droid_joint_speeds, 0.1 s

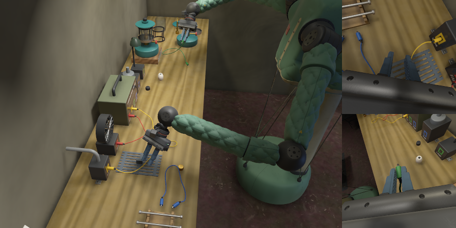R joints 74 62 -80 116 -75 43 -31, 725 -168 237, 21 75 -63, 96 -27 0, 12. L joints 27 59 -24 95 -157 86 73, 801 699 99, 36 55 -75, 84 -55 0, 26. Torso joints 702. Base. Camera 608 1473 1037, 9 -75 -65, -99 -12 0

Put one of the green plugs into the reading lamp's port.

[0.17, -0.18, -0.22, 0.05, -1.07, -0.28, 1.42, 1.00, 0.28, 0.25, -0.55, -0.04, -0.04, 0.25, 0.83, 0.76, -0.003, 0.000, 0.000, 0.00]
